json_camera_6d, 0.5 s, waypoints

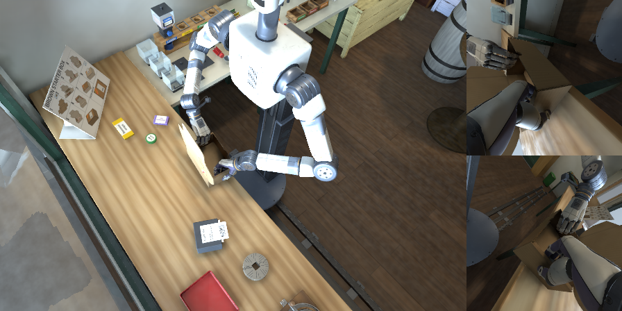R -160 -78 1655, -17 62 77, 66 65 -37, 3, tips 16 40 122, 21 59 125, 3 57 124, -13 55 122, -27 56 109. L -51 108 1571, -42 78 46, 52 62 -58, 4, tips 17 -41 122, 22 -61 125, 5 -60 123, -12 -58 120, -27 -59 109. Base. Camera 2244, 2 -51 -86
{"right": {"position": [-0.160, -0.078, 1.655], "rotation": [0.731, -0.443, 0.518, 0.660, 0.652, -0.374], "gripper": 0.003, "thumb": [0.016, 0.040, 0.122], "index": [0.021, 0.059, 0.125], "middle": [0.003, 0.057, 0.124], "ring": [-0.013, 0.055, 0.122], "little": [-0.027, 0.056, 0.109]}, "left": {"position": [-0.051, 0.108, 1.571], "rotation": [0.742, 0.005, 0.671, 0.523, 0.622, -0.583], "gripper": 0.004, "thumb": [0.017, -0.041, 0.122], "index": [0.022, -0.061, 0.125], "middle": [0.005, -0.060, 0.123], "ring": [-0.012, -0.058, 0.120], "little": [-0.027, -0.059, 0.109]}, "base": [0.000, 0.000, 0.000]}

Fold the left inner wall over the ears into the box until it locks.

{"right": {"position": [-0.211, -0.045, 1.632], "rotation": [0.731, -0.444, 0.518, 0.659, 0.655, -0.370], "gripper": 0.000, "thumb": [0.018, 0.063, 0.111], "index": [0.020, 0.042, 0.118], "middle": [0.004, 0.051, 0.121], "ring": [-0.012, 0.050, 0.120], "little": [-0.027, 0.057, 0.109]}, "left": {"position": [-0.092, 0.137, 1.551], "rotation": [0.739, 0.002, 0.674, 0.526, 0.622, -0.580], "gripper": 0.000, "thumb": [0.019, -0.064, 0.111], "index": [0.020, -0.045, 0.119], "middle": [0.005, -0.053, 0.121], "ring": [-0.012, -0.057, 0.120], "little": [-0.028, -0.059, 0.109]}, "base": [0.000, 0.000, 0.000]}
